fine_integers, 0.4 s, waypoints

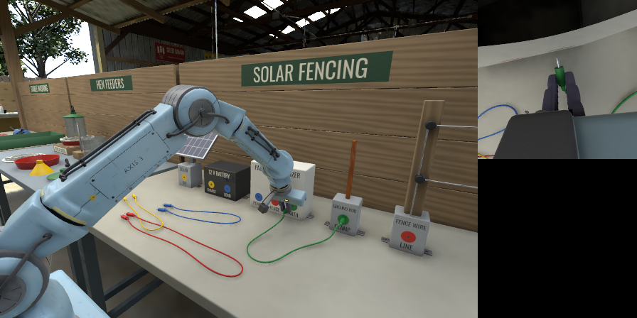R 717 -186 56, 41 0 -91, 0 -100 0, 11. Base. Camera 12 -487 427, 79 55 -25, 57 -82 0
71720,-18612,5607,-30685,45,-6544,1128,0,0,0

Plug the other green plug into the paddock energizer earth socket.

72456,-19318,5807,-30772,51,-6059,26,1,42,0
